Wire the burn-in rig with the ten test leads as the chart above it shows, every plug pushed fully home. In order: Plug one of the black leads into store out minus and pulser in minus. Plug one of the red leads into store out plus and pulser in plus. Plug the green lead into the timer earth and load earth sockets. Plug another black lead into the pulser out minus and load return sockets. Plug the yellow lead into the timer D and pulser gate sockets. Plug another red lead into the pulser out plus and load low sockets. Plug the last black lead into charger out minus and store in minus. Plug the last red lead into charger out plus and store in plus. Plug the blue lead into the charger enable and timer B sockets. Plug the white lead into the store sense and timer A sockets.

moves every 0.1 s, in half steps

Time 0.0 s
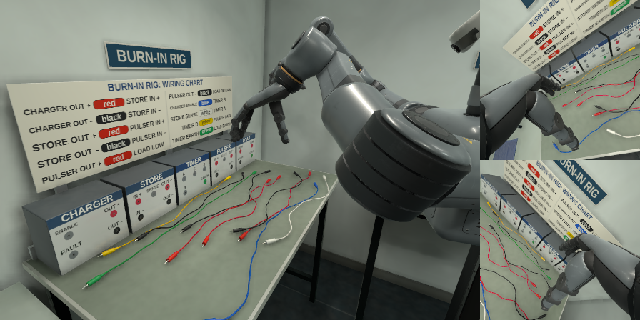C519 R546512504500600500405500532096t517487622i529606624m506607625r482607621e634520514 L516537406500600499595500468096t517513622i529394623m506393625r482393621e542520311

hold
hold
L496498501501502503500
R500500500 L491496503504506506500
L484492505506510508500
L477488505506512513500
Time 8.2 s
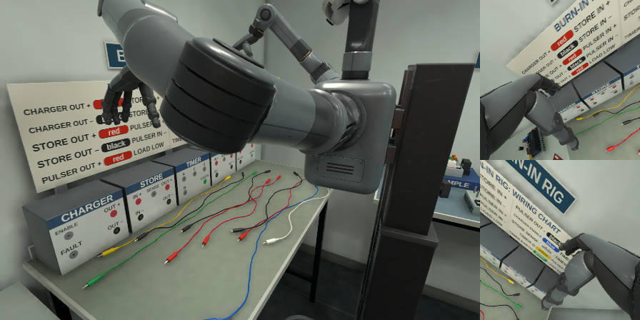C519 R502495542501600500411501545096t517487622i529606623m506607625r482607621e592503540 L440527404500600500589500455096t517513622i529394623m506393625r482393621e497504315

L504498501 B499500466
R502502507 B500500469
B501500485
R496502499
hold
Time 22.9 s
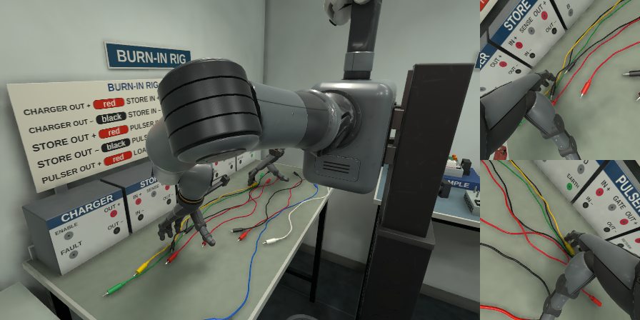C519 R533613502525596491411526538096t517463607i532630606m506630608r480631604e617531537 L471608397520596482575473439096t517536607i532370606m506369607r479369604e495508317

R498466499m500501500
R497482501m500501499
hold
R499498502
hold
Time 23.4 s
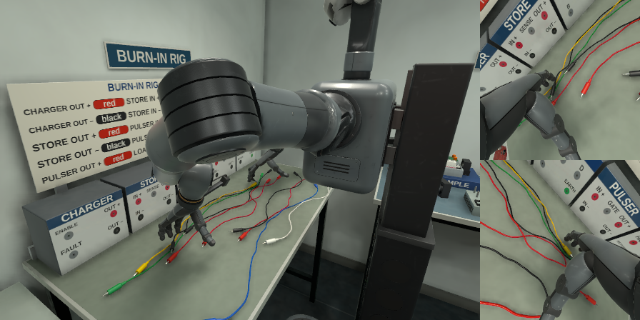C519 R533608502526596491411527538096t517463607i532630606m506631607r480631604e617528537 L471608397520596482575473439096t517536607i532370606m506369607r479369604e495508317

R500500500
hold
hold
Li500500501
Lt500497503i499505506m500513506r501505503
Lt500489509i499510510m500550505r503531511
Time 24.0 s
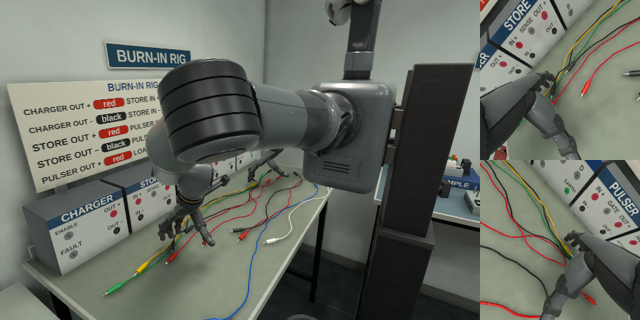C519 R533609502526596491411527538096t517463607i532630606m506631607r480631604e617528537 L471608397520596482575473439096t517535609i531373610m506378611r480373606e495508317

Lt500483512i498517513m500576484r507574496
Lt500482511i498517511m500567463r507580467
Lt500487506i498515508m500535467r504552457
Lt500492503m500510483r501517470
Lt500497501m500502494
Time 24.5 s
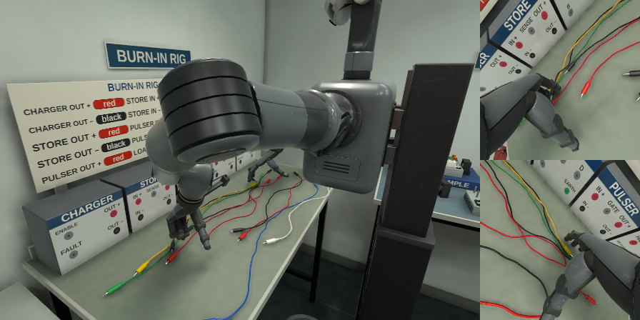C519 R533609502526596491411527538096t517463607i532630606m506631607r480631604e617528537 L471608397520596482575473439073t517514621i529394623m506455578r487459572e495508317

Lm500501496r500501494
hold
hold
Rt500501502i499497503m500495503r500499500 Lr500500499
Rt500508507i499490509m500466508r502480509
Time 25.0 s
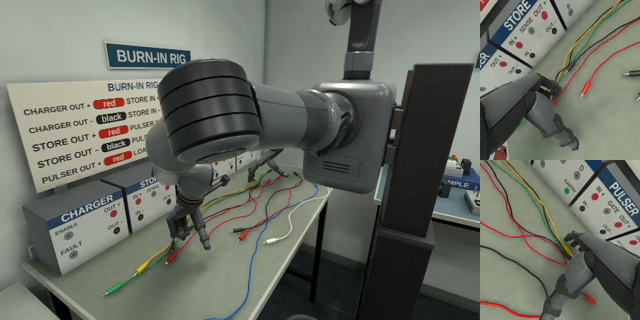C519 R533609502526596491411527538096t517464608i532628608m506627609r480629605e617528537 L471608397520596482575473439072t517513622i529395624m506456575r487460567e495508317

Rt500515511i498483514m500430494r506440506
Rt500520512i498480513m500426471r507418476
Rt500516509i498484509m500452463r505436456
Rm500482475r502472462
hold
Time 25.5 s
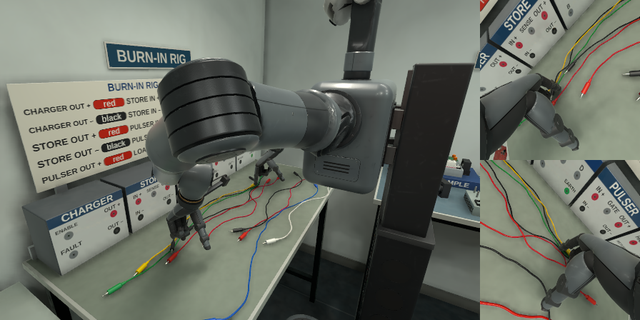C519 R533609502526596491411527538072t517487622i529606624m506545579r487541572e617528537 L471608397520596482575473439072t517513622i529395624m506456575r487460567e495508317

Rm500498495r500499494
Rr500499496
hold
hold
hold
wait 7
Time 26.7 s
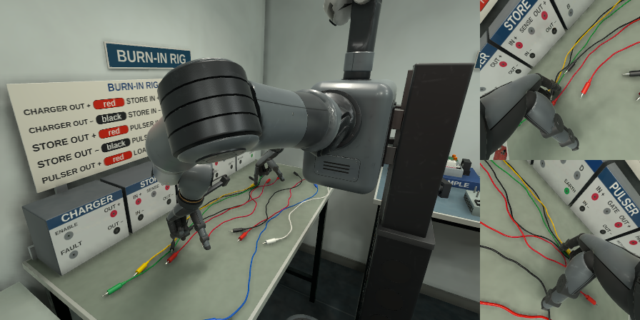C519 R533609502526596491411527538071t517487622i529605624m506544575r487540567e617528537 L471608397520596482575473439072t517513622i529395624m506456575r487460567e495508317

R499498502500504500500t500507502i500495501 L500498500502498501500t500492502i500501501
R501496504499508502500t500514502i499488501 L499496502502494501500t500486502i500507501
R502494507499514502500t500517499i499485500 L499496504500488500500t500484499i499511501
R501494509499522502500t500513495i499487496 L500494506502482501500t500487494i499514498
R501492511499528502500t500512488i499488488 L499490508504476501500t500488488i499512494
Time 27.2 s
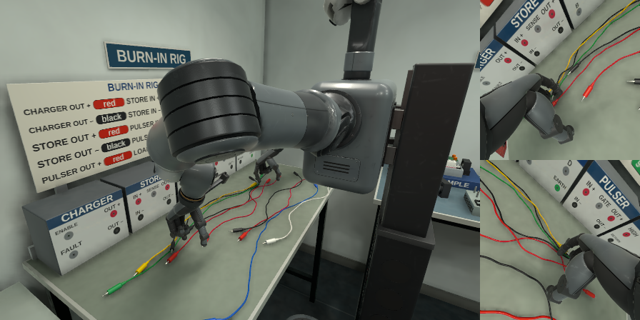C519 R533607503523597487417526549043t517506620i527587622m506544575r487540567e618527537 L471607398521597486581474448044t517494620i528410624m506456575r487460567e494508317

R502488513499532502500t500512486i499488485e505504497 L501488511504472501500t500488486i499512488
R503488516499536502500t500511490i499490489 L501488511502470501500t500489490i499512487
R503488516499538502500t500510495i499490495 L501488511502470501500t500490495i499511491
R503486516499538504500t500509498 L500486513504470501500t500492499i499510496
R503488516499538504500t500504499i499495500 L498488512504468501500t500496500i499509499
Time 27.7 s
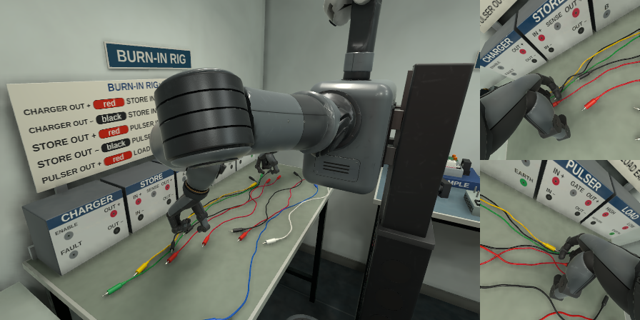C519 R533604507514597479439525575018t517523608i526570609m506544575r487540567e619526537 L470604401523597495593477473019t517478608i526429609m506456575r487460567e493510318

R503488516499538502500i499496500 L501488511504468501500t500498500
R501488515501536503500 L501488511504468501500
R501488515501536503500t500501500i500498500 L501488511502468501500t500499500
R502488513499536502500t500503500 L500488513502470501500t500498500
R501486515499538502500i500496499m500500499r500500499 L500488513503470503500t500500499i500501500
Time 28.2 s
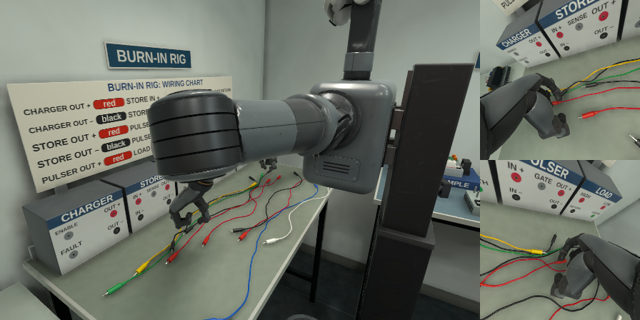C519 R533601511505597476465524591015t517524607i526567609m506544575r487540567e619527537 L470601405522597504597478499015t518476608i526433609m506456575r487460567e490515319

R501486515501538503500t500501500i500499500m500501500 L501488511503470503500t500498499i500504499m500500499r500500499
R502488513501538503500t500503499i500497499m500500499 L501488511502468501500t500499500i500500499m500501500
R502490513501538503500t500501500i500502500m500500501 L500490513502468501500i500499500
R501492515501536503500i500502501r500500501 L500492513501470503500
R501494515501536503500t500499501i500502501 L500494513501470503500
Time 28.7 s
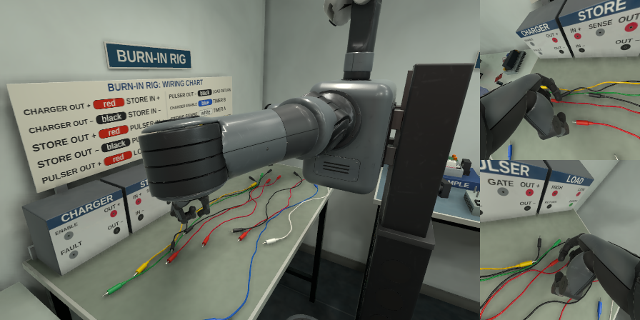C519 R533598516493597478503523597012t517527607i526566609m506544575r487540567e617529537 L470598409517598513593480530013t518474608i526434609m506457575r487460566e486522323

R501496515501538503500 L501496511503468503500r500500501
R502498513501538503500 L501500511503468503500m500499500
R502498513501536503500 L500502513501468503500
R501498515501536503500 L502502513501470503500
R501500515501538503500 L502504513501470503500
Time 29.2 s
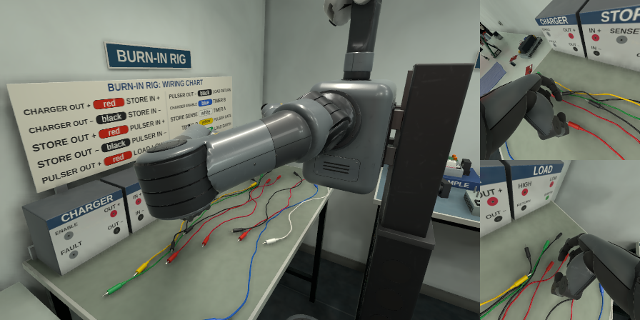C519 R533597520483597483537522590012t517526608i526566609m506544575r487540567e614533538 L470598412509598519581482556013t518474608i526434609m506456575r487460567e481532329

R501500515502538501500 L500504513501468503500
R499500515502538501500 L500502513501468503500
R499502515503536503500e482502503 L500502513501470503500e484518535
R500500513503536503500e481484506 L500504513501470503500e482508536
R501498515502538501500e479478508 L500504513499468504500e479506539
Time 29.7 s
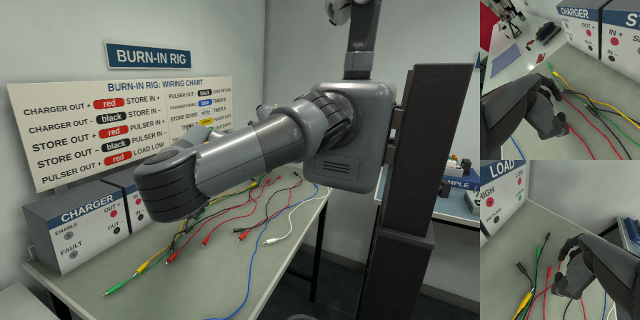C519 R533597524476597493566521572012t517526608i526566609m506544575r487540567e610535538 L470599416500598521561483578013t518474608i526434609m506456575r487460567e477538338

R501500515502538501500e479484506 L502502513499468504500e479504537
R499500515502538501500e482488504 L501502515501470503500e482502536
R499500515501536503500e482484504 L500502513501470503500e483496532
R499500515503536503500e482482504 L500502513501468503500e484498535
R499498515504538501500e484492503 L500502513501468503500e486498535
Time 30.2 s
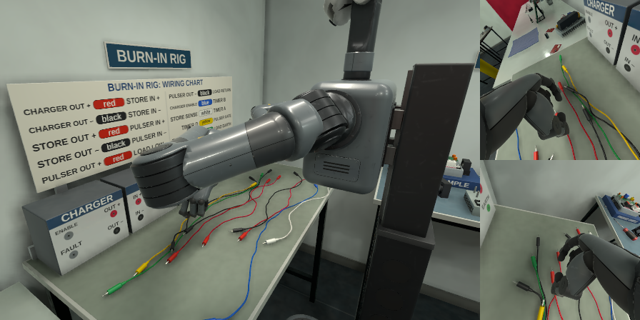C519 R533597529474597504587521544012t517526608i526566609m506544575r487540567e604530540 L469599419490597520535484592013t518474608i526434609m506456575r487460567e472538348

R499498515502538501500e485496501 L499502515499470502500e486498535
R499500515502536501500e485494501 L499502515499470504500e486496535
R499500516502536501500e484490503 L499502515499468504500e489496534
R499500515502538501500e485488501 L500502513499468502500e489492532
R499500515504538501500 L500502513501470503500e491490528
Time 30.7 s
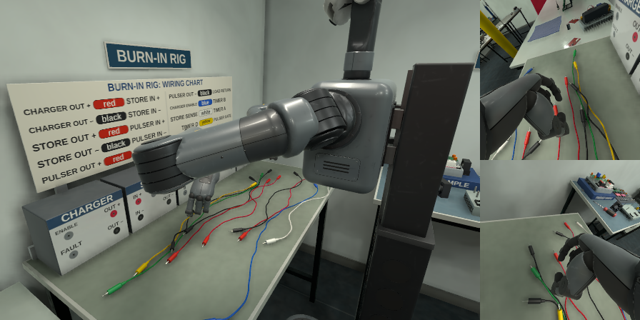C519 R533597534477596515597521510012t517526608i526566609m506544575r487540567e600528541 L469600423482597515506486599013t518474608i526434609m506456575r487460567e468537357

R499502515504536499500 L500504513501470504500e491490528
R499504516503536499500e489500501 L499506515499470504500e491492533
R499506516502538501500e489492501 L499506516499470502500e492492531
R499508516504538501500e491498501 L499508515499468502500e494492530
R499510516504538499500 L500508513499468502500e495492528
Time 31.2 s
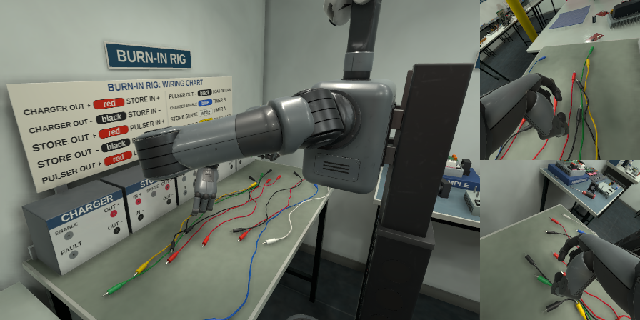C519 R533599539485596526595521476012t517526608i526566609m506544575r487540567e597528541 L468602427475596508477486596013t518474608i526434609m506456575r487460567e466535366

R499514515503536499500 L500510513499470502500e496492526
R499514516502536501500 L497510514499470504500e496492526
R499514516502538501500 L497510514497468503500e497494528
R501514517503538499500 L499512515497468501500e497490528
R501516517503538499500 L499512515499470502500e498490527
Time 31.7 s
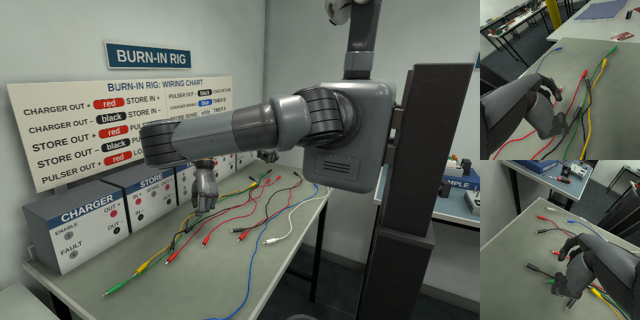C519 R534603544497595531580521444012t517526608i526566609m506544575r487540567e595532540 L468605430471596497450487586013t518474608i526434609m506456575r487460567e465532374

R499516516503536499500 L497510514499470502500e498492525
R499514516503536499500 L497510514499468502500e498490525
R499512516503538499500 L497512514497468503500e499492521
R499514516503538499500 L497510514497470503500e501502522
R499514516503534499500 L500510513497472501500
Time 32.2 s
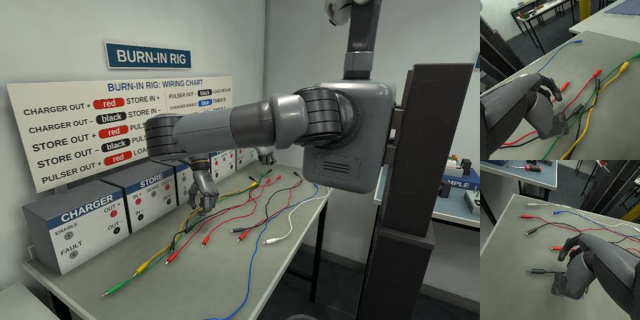C519 R534607548510594532556521420012t517526608i526566609m506544575r487540567e593536540 L467608434471595486427487567013t518474608i526434609m506456575r487460567e465531380

R499514516503532499500 L498510512499472502500
R500512513503528499500 L499508510499476502500
R501508511503524499500 L497508508497480501500
R499506508500516500500 L498506506498486499500
R501504504500510500500 L501502504500492500500
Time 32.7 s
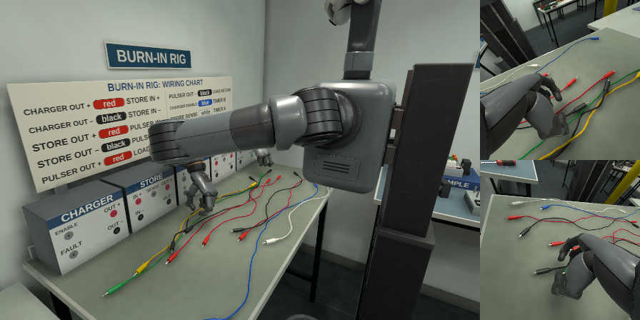C519 R534610551518594530537522410012t517526608i526566609m506544575r487540567e592538539 L467610436473594479416488552013t518474608i526434609m506456575r487460567e466534383

L500500500
hold
hold
L500500500
R499500502
R501502503500496500500 L497504497
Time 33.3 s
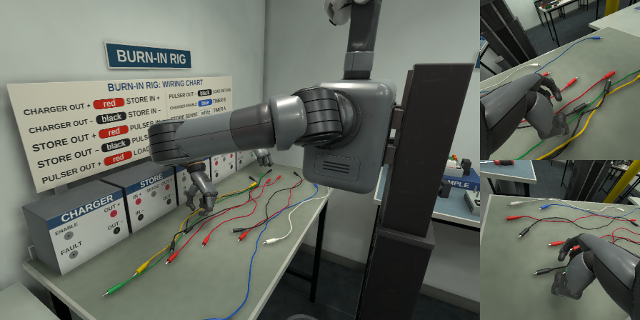C519 R534610551519593530536522409012t517526608i526566609m506544575r487540567e592538539 L467610436473594479415487552013t518474608i526434609m506456575r487460567e466534382

R504504501499488497500 L495510490
R506508502497478497500 L491516482500502500500
R508514503497470497500 L486522479
R509516503497466495500 L484526478500502500500
R511514504498464493500 L486526479500504500500
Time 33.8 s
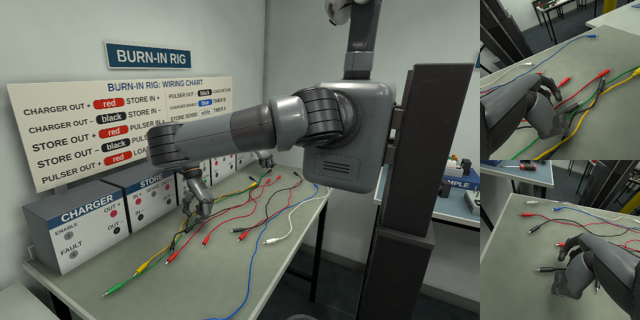C519 R536613552514594532555519419012t517526608i526566609m506544575r487540567e590538539 L464615431473594479416487553013t518474608i526434609m506456575r487460567e466535380

R511516506496462492500 L490522484
R511516506496464494500 L494520492
R509518503497470495500 L499518497
R508522503499476496500 L501516498
R505526504501484498500 L500516500
